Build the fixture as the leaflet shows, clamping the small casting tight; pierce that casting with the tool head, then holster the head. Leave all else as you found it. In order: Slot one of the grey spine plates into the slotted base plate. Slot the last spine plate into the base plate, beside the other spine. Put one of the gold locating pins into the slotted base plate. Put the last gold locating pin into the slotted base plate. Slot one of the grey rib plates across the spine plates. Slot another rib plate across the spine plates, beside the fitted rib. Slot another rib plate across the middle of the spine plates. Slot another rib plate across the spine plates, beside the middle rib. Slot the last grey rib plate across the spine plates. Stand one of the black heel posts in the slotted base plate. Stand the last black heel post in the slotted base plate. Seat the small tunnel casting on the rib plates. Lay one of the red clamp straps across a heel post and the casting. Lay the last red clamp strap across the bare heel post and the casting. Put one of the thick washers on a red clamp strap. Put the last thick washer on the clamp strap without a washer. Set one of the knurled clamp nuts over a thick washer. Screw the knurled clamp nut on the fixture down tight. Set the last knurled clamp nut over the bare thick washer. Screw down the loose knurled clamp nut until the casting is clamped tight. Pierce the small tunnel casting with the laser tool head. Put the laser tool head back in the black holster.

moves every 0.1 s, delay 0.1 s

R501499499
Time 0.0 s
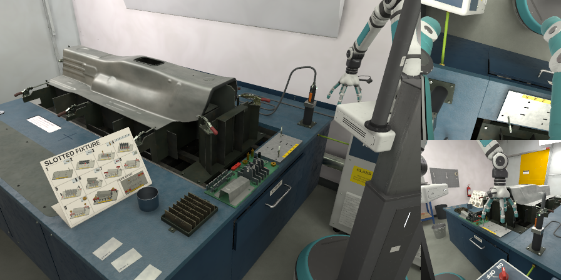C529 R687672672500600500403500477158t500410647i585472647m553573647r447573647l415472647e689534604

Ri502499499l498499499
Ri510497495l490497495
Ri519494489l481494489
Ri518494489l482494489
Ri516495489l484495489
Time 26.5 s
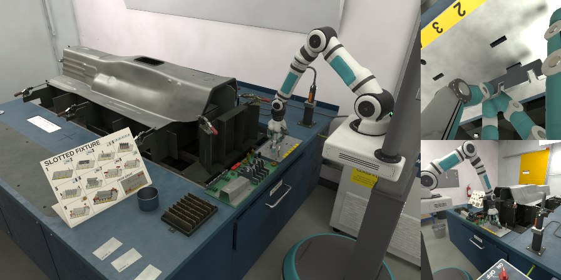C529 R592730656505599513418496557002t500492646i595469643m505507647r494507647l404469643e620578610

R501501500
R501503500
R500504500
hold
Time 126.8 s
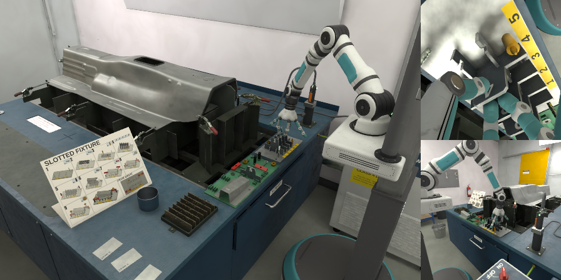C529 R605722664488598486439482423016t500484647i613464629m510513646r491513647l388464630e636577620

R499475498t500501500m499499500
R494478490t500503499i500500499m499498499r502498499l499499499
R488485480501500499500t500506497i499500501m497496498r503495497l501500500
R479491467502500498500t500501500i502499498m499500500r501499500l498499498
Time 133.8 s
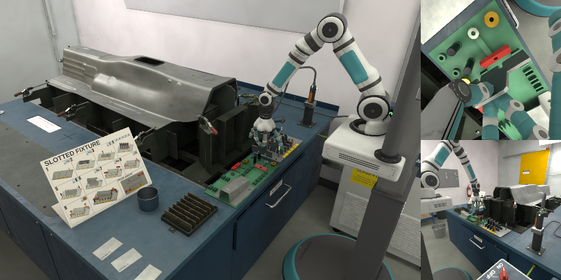C529 R566705608500600499439499421002t500491646i593470644m506507647r494507648l410471645e617559579

R535491548
R535491548
R534491548i498501501
R534491548
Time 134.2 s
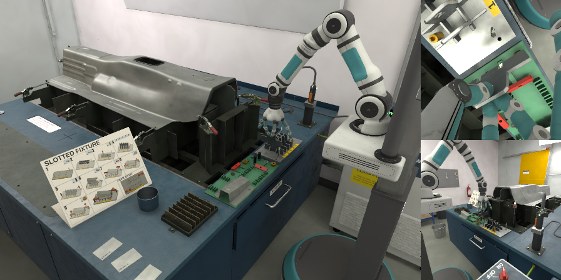C529 R581702628500600499439499421002t500491646i593470643m506507647r494507648l410471645e626557587

R534491548
R535491548
R534491548
R534492547
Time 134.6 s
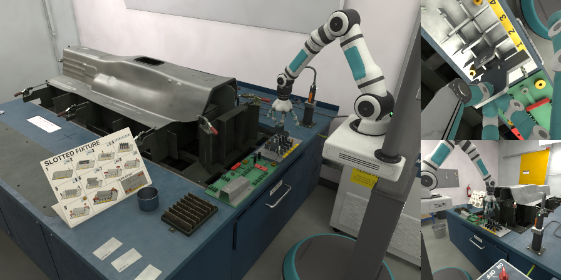C529 R596698649500600499439499421002t500491646i591471645m506507647r494507647l410471645e633557595

R533494546
R528501539
R520513528
R512526516
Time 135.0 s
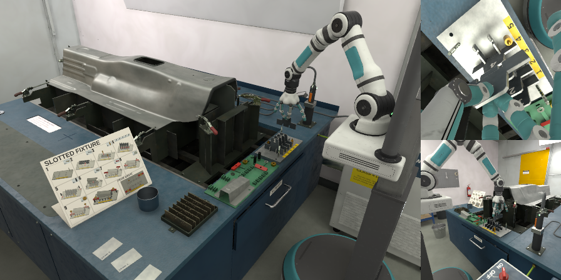C529 R608698668500600499439499421002t500491646i591471645m506507647r494507648l410471645e639561604

R505536506
R502535501
R501525499
R501513499
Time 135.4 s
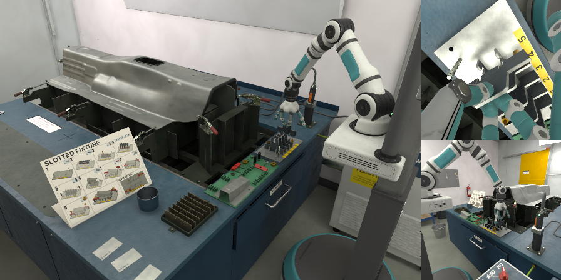C529 R610713671500600499439499421002t500491646i591471645m506507647r494507648l410471645e637569613

hold
R500499499
hold
hold
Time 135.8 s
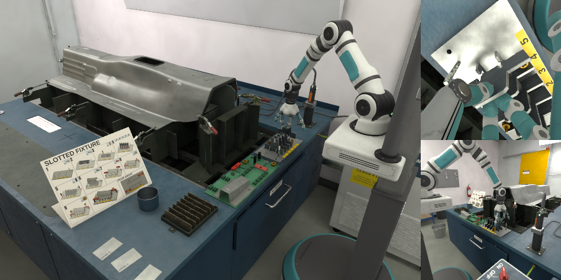C529 R610715671500600500439500421002t500491646i591471645m506507647r494507648l410471645e636571615

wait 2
Ri499500500m489489490r512485487
R500498499
hold
R500499499i499500500r512485488
hold
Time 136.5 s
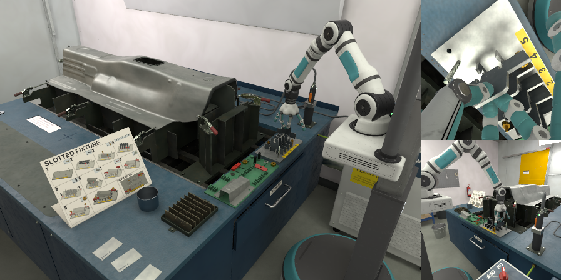C529 R610715671500600500439500421002t500491646i590471645m506507647r494507647l410471645e636571615

hold
R501501498
R501505498501500501500
R501507498
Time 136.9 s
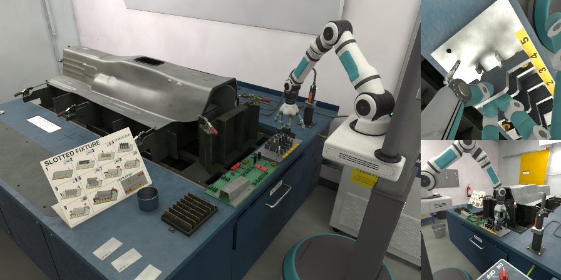C529 R610715670500600500439500421002t500491646i589471645m506507647r494507647l410471645e636571615

R501507499
R501506499
R501504499
R501502499
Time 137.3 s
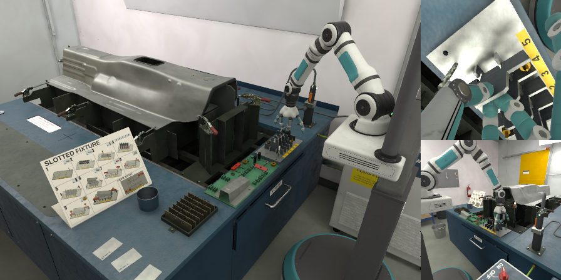C529 R610719670499600500439500421002t500491646i589471645m506507647r494507647l410471645e636573616

hold
hold
hold
R501500500500500501500
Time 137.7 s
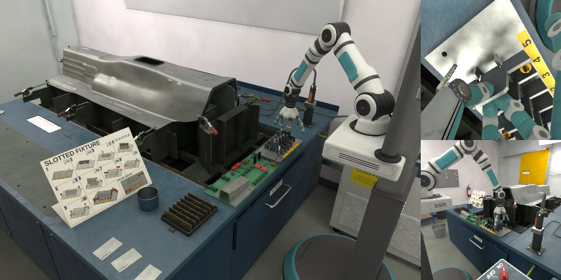C529 R610720670499600501439500421002t500491646i589471645m506507647r494507647l410471645e635574617

R502501500
R502503500500499501500
R500503499
R500502499
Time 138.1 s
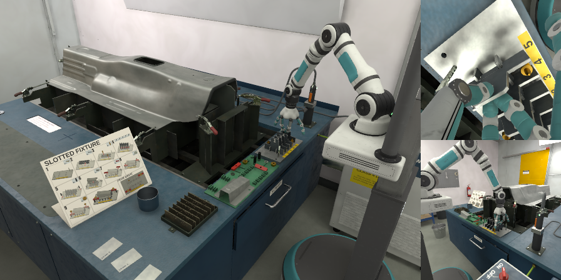C529 R611722670498600500439499421002t500491646i589471645m506507647r494507647l410471645e636575618

hold
hold
hold
R501501499
R501504499
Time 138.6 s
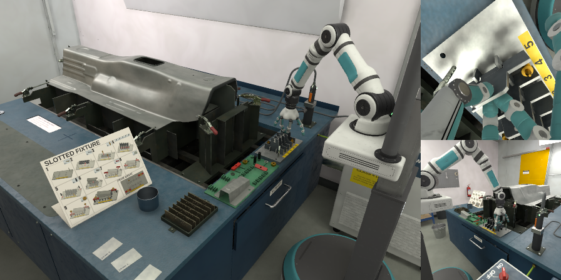C529 R610722670498600500439499421002t500491646i589471645m506507647r494507647l410471645e636575618

R500506500
R500506500
hold
R501500499
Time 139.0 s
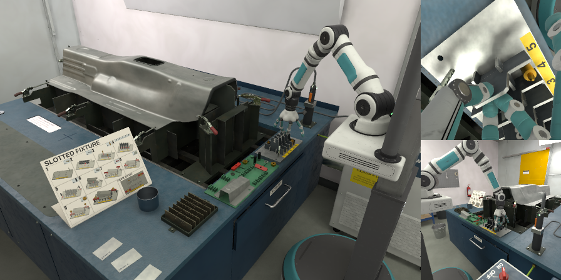C529 R610725670498600501439499421002t500491646i589471645m506507646r494507647l410471645e635577619

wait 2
R501499499
Rt500511493m492491493r510488490
Rt500504498m497497498r504496497
Rt500499500m500501500r500501500
hold
Rm500500499r500500499
Rt500499499m500500499r500500499
Rt500497499m501502499r499502499
Rt500494500i508497496m502504500r497505500l492498496
Ri513496493r497504499l487496492
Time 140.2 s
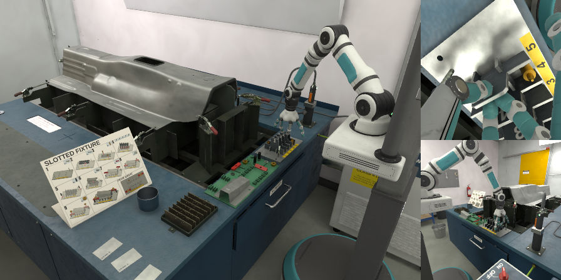C529 R611725670498600500439499421008t500488646i589471645m508510646r492509647l410471645e635577619

Rt500498501i513496492r498503500l486495491
Ri513496491m501501500l487496491
Ri511497492l489496492
Ri508497493l492498494
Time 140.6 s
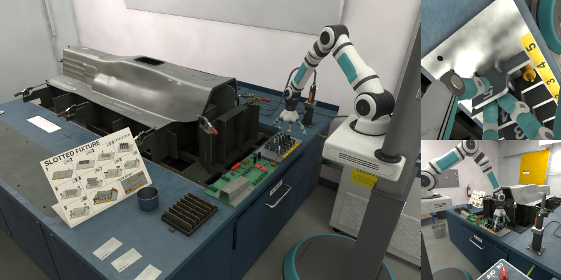C529 R611725670498600500439499421015t500484647i603466637m509513647r490512647l395466636e635577619

Ri505498496r500502500l496499496
hold
R500498499
R500494499
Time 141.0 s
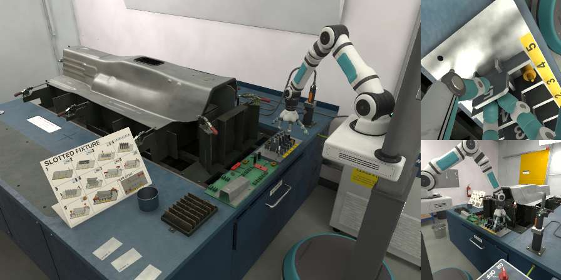C529 R611725670498600500439499421015t500484647i612463630m509513646r491513646l388464630e635577619

R501488499
R501479500
R500472499t500498500m501502500r499501500
R497469495500502500500t500495500m503504500r497503500
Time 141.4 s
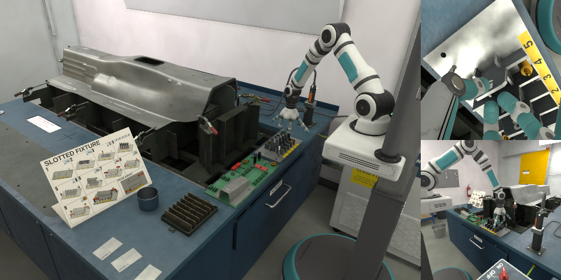C529 R610718670498600501439499421016t500484647i612463629m509513646r490514647l388464629e637571615

R493470490500505500500
R483480478499513500500
R473493467499521499500
R467501459500525499500
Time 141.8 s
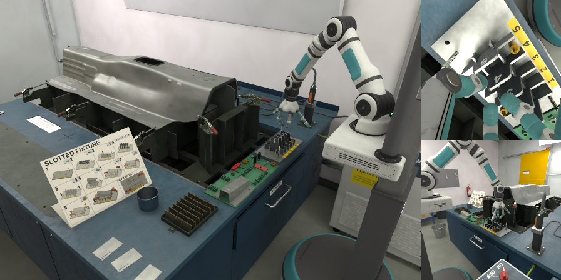C529 R607708665498600501432499427024t500480647i612463629m512516646r488516646l388464629e637566609

R465503455500527500500
R464504454499528500500
R464504454499528500500
R464504454499528500500
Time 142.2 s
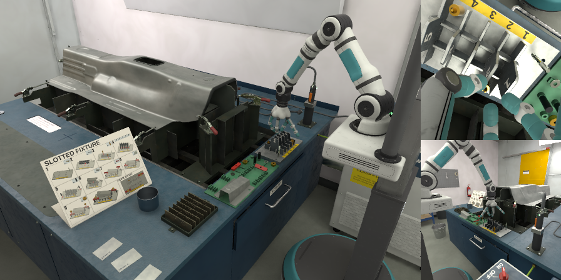C529 R589710645500600501407500464025t500479647i612463629m512517646r488517647l388464629e626563598

R465504455499527500500
R467504459499525501500
R472504464499522501500
R480502475499516501500
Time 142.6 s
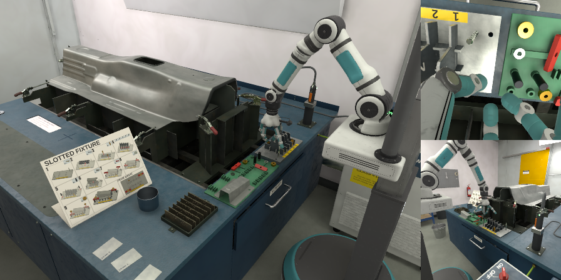C529 R574712626500600501400500502025t500479647i612463629m512517646r488517647l388464629e617564590

R488500485499510500500
R496499494
R500500498499501501500
hold
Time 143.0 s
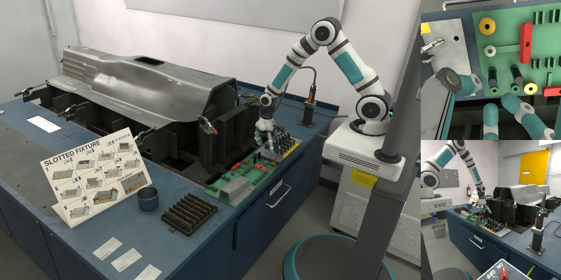C529 R569713620501600500401501514025t500479647i612463629m512517646r488517647l388464629e615564588

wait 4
R501499501
hold
R502499501
hold
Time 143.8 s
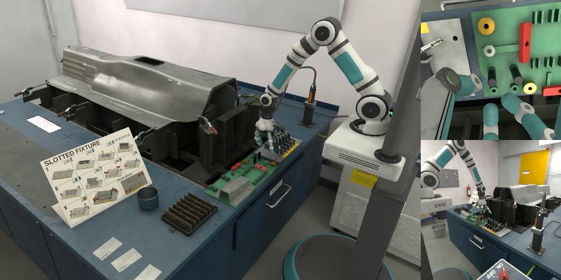C529 R569713620500600499401500515025t500479647i612463629m512517646r488517647l388464629e615564589

hold
R498505502
R495513504501500500500
R492523507
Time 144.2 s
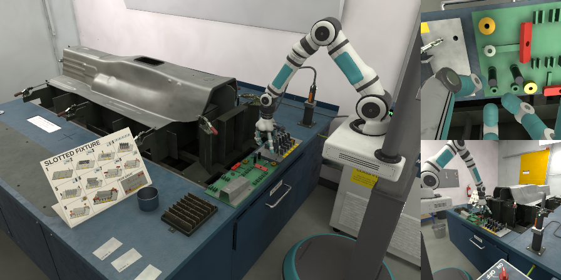C529 R569714621500600499401500515025t500479647i612463629m512517646r488517647l388464629e615565589

R490529508
R493528506
R498523503
R501516500
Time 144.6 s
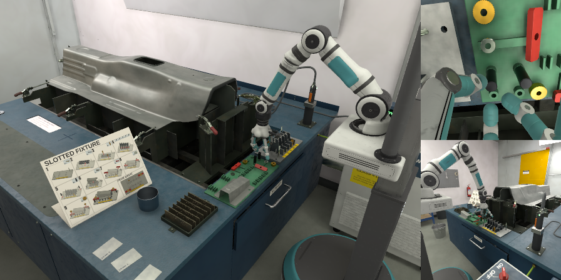C529 R565725623500600500401500515025t500479647i612463629m512517646r488517647l388464629e608574594

R502511500
R501505500
hold
hold
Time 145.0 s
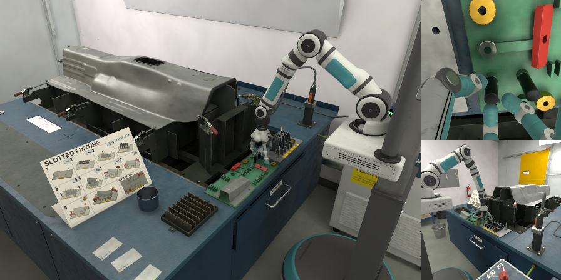C529 R565731623500600500401500515025t500479647i612463629m512517646r488517647l388464629e605578596

Rt500502500m499499500r501499500
Rt500505500m497496500r503496500
Rt500505500
Rt500505500m497496500r503496500
Rt500505500m497496500r503496500
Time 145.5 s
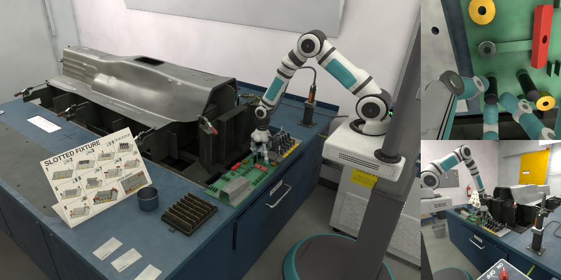C529 R565731623500600500401500515017t500484647i612463629m510514647r490514647l388464629e605578596

Rt500505500m497496500r503496500
Rt500500499m500499500
Rt500513492i499501501m493491493r507491493l502500502
Rt500524483i496502504m487482486r513483486l505501504
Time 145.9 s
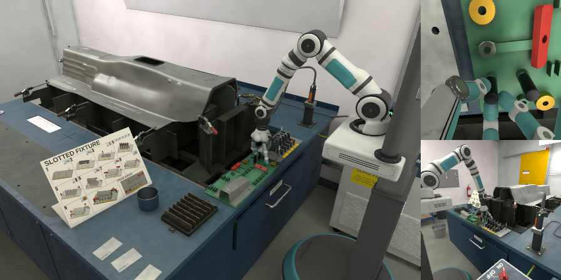C529 R565730623500600500401500515013t500486648i612463629m509512648r491512648l388464629e605578596

Rt500532475i494502505m483477479r516478479l506502505
Rt500530476i494502505l506502505
Rt500529477i494502505l506502505
Ri494502505r515478481l506502505
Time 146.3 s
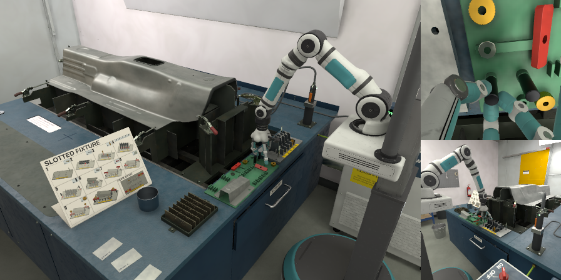C529 R565731623500600500401500515009t500488646i607465635m508511646r493510646l393465634e605578596

Ri494502505l506502504
Rl506502504
R501498500l506502504
R501494500l507502504
